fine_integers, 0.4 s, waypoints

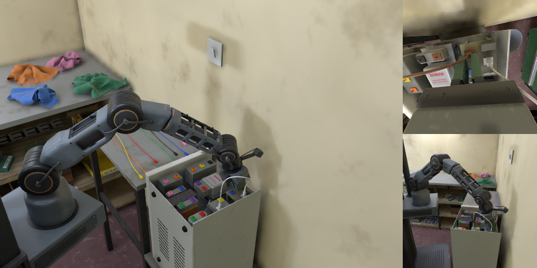R 514 -417 74, 33 -11 -94, -35 -94 -1, 10. Camera -425 -899 968, 69 47 -55, 57 -82 1
51399,-41744,7417,29966,-5386,5337,981

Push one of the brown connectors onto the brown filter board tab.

51112,-41629,7523,30631,-5516,2610,791
